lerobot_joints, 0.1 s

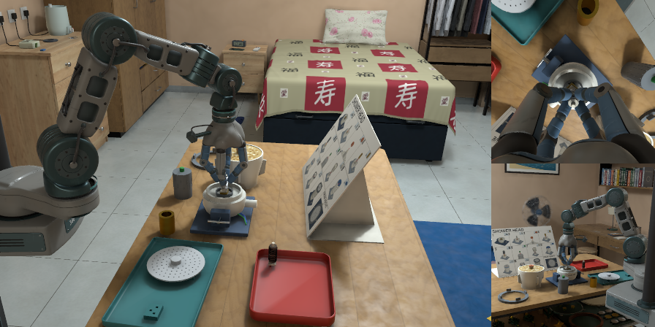R joints 26 -53 18 103 0 59 -54, 547 98 121, 0 0 -100, 16 99 0, 14, tips 0 -17 156, 17 0 156, 0 17 157, -16 0 157. Torso joints 591. Base. Camera 554 -1037 675, 4 91 -41, 100 -4 1
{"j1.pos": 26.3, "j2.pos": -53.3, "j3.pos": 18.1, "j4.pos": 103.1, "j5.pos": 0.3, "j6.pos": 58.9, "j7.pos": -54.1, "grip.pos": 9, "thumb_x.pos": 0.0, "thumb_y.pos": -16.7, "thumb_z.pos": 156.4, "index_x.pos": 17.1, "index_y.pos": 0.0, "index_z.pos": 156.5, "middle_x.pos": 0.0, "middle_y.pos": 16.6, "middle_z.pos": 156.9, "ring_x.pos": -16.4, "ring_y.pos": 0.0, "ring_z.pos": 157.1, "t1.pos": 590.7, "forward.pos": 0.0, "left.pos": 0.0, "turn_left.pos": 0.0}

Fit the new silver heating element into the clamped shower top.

{"j1.pos": 26.3, "j2.pos": -53.4, "j3.pos": 18.3, "j4.pos": 103.3, "j5.pos": 0.3, "j6.pos": 58.6, "j7.pos": -54.0, "grip.pos": 0, "thumb_x.pos": 0.0, "thumb_y.pos": -4.1, "thumb_z.pos": 150.4, "index_x.pos": -3.8, "index_y.pos": -1.0, "index_z.pos": 143.7, "middle_x.pos": 0.0, "middle_y.pos": -4.1, "middle_z.pos": 145.7, "ring_x.pos": 4.6, "ring_y.pos": -1.0, "ring_z.pos": 145.1, "t1.pos": 590.5, "forward.pos": 0.0, "left.pos": 0.0, "turn_left.pos": 0.0}
